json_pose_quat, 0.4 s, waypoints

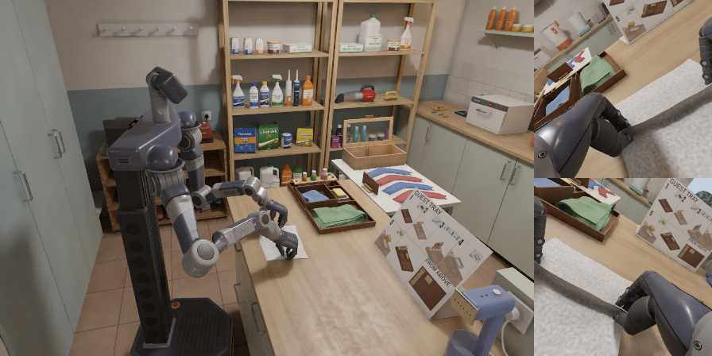R 509 -140 17, 3 15 -99, 100 9 4, 2, tips 16 28 124, 21 45 124, 3 45 123, -12 45 121, -28 49 109. L 491 42 17, 6 -13 -99, -99 -11 -5, 1, tips 17 -29 123, 21 -44 124, 4 -44 124, -12 -45 121, -28 -49 109. Base. Camera 376 -1276 927, 4 89 -45, 100 -4 1
{"right": {"position": [0.509, -0.140, 0.017], "rotation": [0.037, -0.673, -0.736, -0.064], "gripper": 0.002, "thumb": [0.016, 0.028, 0.124], "index": [0.021, 0.045, 0.124], "middle": [0.003, 0.045, 0.123], "ring": [-0.012, 0.045, 0.121], "little": [-0.028, 0.049, 0.109]}, "left": {"position": [0.491, 0.042, 0.017], "rotation": [0.029, 0.741, -0.668, 0.067], "gripper": 0.001, "thumb": [0.017, -0.029, 0.123], "index": [0.021, -0.044, 0.124], "middle": [0.004, -0.044, 0.124], "ring": [-0.012, -0.045, 0.121], "little": [-0.028, -0.049, 0.109]}, "base": [0.000, 0.000, 0.000]}

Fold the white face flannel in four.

{"right": {"position": [0.510, -0.140, 0.027], "rotation": [0.037, -0.673, -0.736, -0.065], "gripper": 0.000, "thumb": [0.020, 0.069, 0.105], "index": [0.018, 0.026, 0.113], "middle": [0.005, 0.036, 0.119], "ring": [-0.013, 0.048, 0.122]}, "left": {"position": [0.492, 0.043, 0.026], "rotation": [0.029, 0.741, -0.667, 0.065], "gripper": 0.000, "thumb": [0.021, -0.068, 0.105], "index": [0.017, -0.025, 0.113], "middle": [0.005, -0.036, 0.118], "ring": [-0.013, -0.047, 0.122], "little": [-0.028, -0.050, 0.109]}}
